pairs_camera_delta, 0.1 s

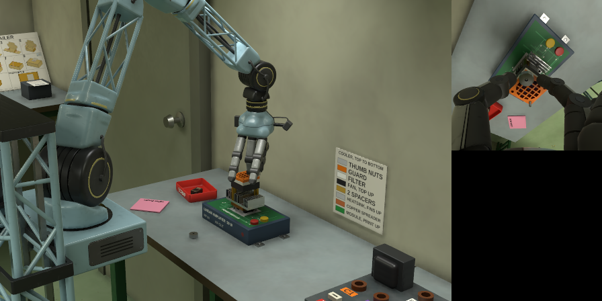R 88 51 2099, 0 95 32, -35 30 -89, 33, tips 0 -29 176, 30 124 158, 0 27 178, -30 123 158. Camera 896, 0 -95 -32

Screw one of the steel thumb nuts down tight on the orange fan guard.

position x=+0 y=+0 z=+0 rotation rx=+0.1 ry=-22.2 rz=-7.4 thumb thumb_x=+0 thumb_y=+0 thumb_z=+0 index index_x=+0 index_y=+0 index_z=+0 middle middle_x=+0 middle_y=+0 middle_z=+0 ring ring_x=+0 ring_y=+1 ring_z=-1
